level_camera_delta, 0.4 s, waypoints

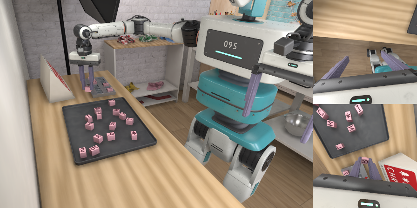R -307 450 970, 0 100 0, -100 0 1, 27. L 304 275 443, 0 100 0, -68 0 73, 128. Base. Camera 530, 3 48 88, 100 -6 0

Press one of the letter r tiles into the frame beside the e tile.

R494503617501458500474 L500500500500500500500
